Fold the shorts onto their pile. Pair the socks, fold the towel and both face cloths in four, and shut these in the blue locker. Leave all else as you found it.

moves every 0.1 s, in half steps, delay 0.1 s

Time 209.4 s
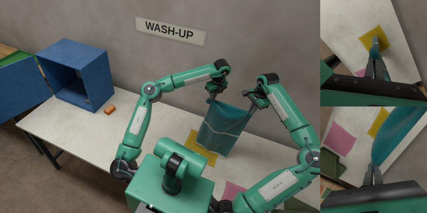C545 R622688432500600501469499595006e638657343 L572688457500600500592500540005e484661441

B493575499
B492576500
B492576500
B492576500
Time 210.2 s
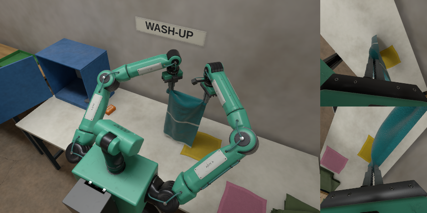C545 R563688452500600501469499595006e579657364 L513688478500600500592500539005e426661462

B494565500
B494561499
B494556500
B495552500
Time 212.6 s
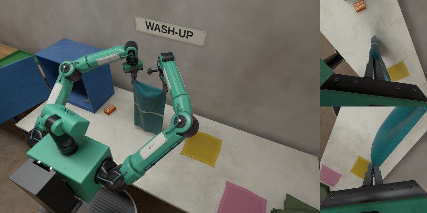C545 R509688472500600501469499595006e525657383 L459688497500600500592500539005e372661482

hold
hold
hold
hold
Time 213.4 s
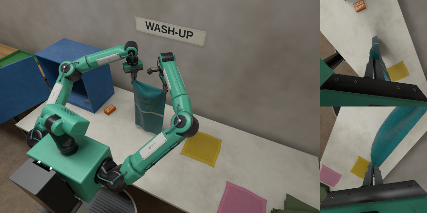C545 R509688472500600501469499595006e525657383 L459688497500600500592500539005e372661482

R507498535500522500500 L495498540500470500500
R510500546500528500500 L496500553500464500500
R510500546500528500500 L493500554500464500500
R513498545501528498495 L494498552500462500500
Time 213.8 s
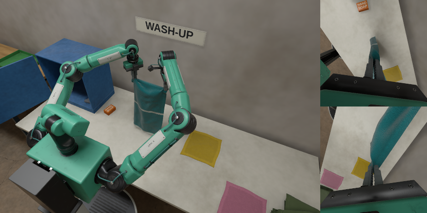C545 R511688478499600500481499598005e522657388 L459688504500600500584500554005e374662481

R514496541499528498500 L495498550502462501500
R514496541499528498500 L495498550502462501500
R512498541501526498500 L493498548502466501500
R507500527501518498500 L494500531502478501500
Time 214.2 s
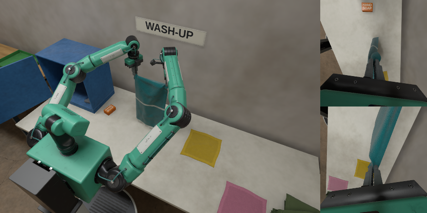C545 R514688487500600500500500600003e517658397 L459688515500600499568500574004e378664481

hold
hold
hold
hold
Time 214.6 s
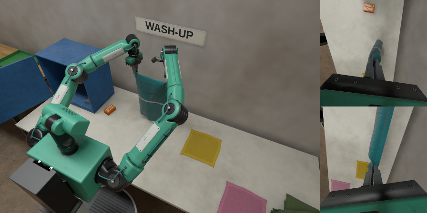C545 R514688491500600500508500600003e516658401 L459688519500600500560500580004e380664480

hold
hold
hold
hold
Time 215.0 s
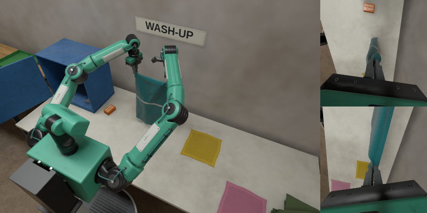C545 R514688491500600500508500600003e515658401 L459688519500600500560500580004e380664480

hold
hold
hold
hold
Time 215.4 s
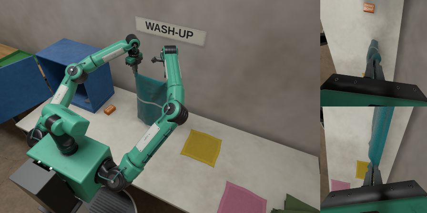C545 R514688491500600501508499600003e515658401 L459688519500600500560500580004e380664480

hold
hold
hold
hold
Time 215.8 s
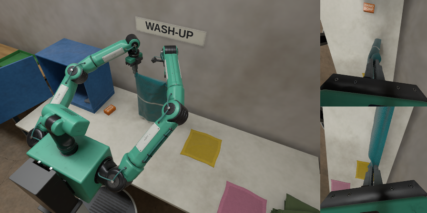C545 R514688491500600501508500600003e515658401 L459688519500600500560500580004e380664480

hold
hold
hold
hold
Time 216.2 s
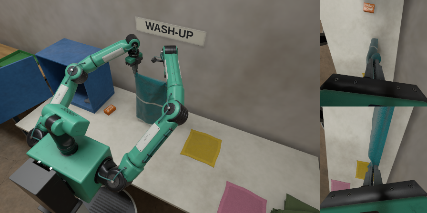C545 R514688491500600501508500600003e515658401 L459688519500600500560500580004e380664480

hold
hold
hold
hold
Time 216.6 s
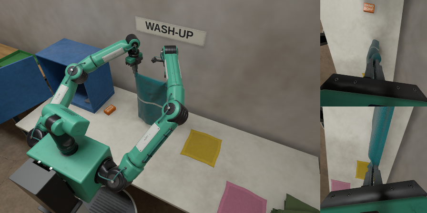C545 R514688491500600501508500600003e515658401 L459688519500600500560500580004e380664480

hold
hold
hold
hold
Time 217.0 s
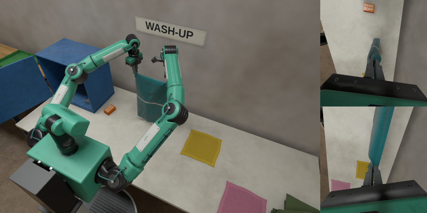C545 R514688491500600501508500600003e515658401 L459688519500600500560500580004e380664480

hold
hold
hold
hold
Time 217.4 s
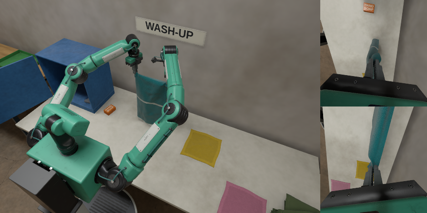C545 R514688491500600501508500600003e515658401 L459688519500600500560500580004e380664480

hold
hold
hold
hold
